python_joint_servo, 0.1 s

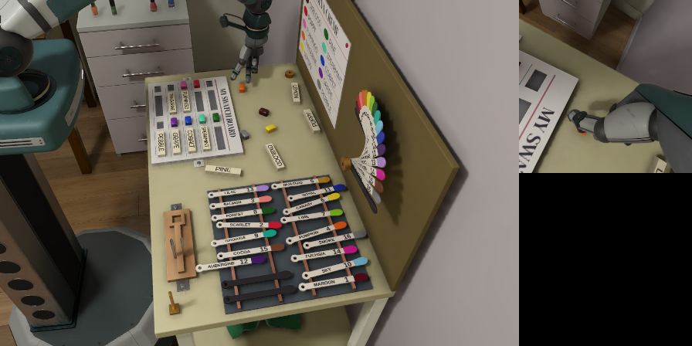R joints -31 63 70 47 -45, 555 285 834, -14 -59 -80, 18 78 -60, 0, tips 63 41 115, 20 45 120, 5 40 64. Torso joints 675. Base. Camera 444 -781 1633, 9 66 -75, 99 -12 2
arm.servo_j([-0.547, 1.096, 1.218, 0.828, -0.792])
arm.gripper.move(0.000)
arm.move_thumb(0.063, 0.041, 0.115)
arm.move_index(0.020, 0.045, 0.120)
arm.move_middle(0.005, 0.040, 0.064)
torso.move(0.675)
base.move(0.000, 0.000, 0.000)

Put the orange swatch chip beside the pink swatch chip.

arm.servo_j([-0.541, 1.115, 1.218, 0.809, -0.792])
